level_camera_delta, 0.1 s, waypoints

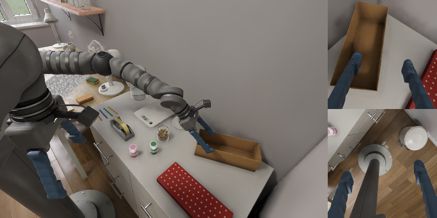R -213 342 208, 0 100 0, 9 0 -100, 124. L 205 528 432, 67 71 -22, -31 0 -95, 84. Camera 657, 2 64 77, 100 -2 0

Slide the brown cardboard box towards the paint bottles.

R500500500 L505532499500500500460
